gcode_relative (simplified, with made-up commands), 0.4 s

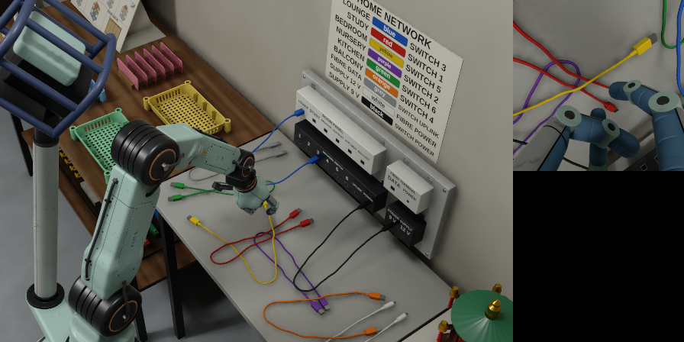R 457 116 85, 36 6 -93, 92 16 36, 31, tips 0 28 102, 18 11 147, -18 10 146. Base. Camera -269 -919 1465, 40 59 -70, 83 -56 1

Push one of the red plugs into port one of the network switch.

G91 G1 X74.4 Y2.4 Z-18.7 A0.4 B-1.7 C2.4 S30.5
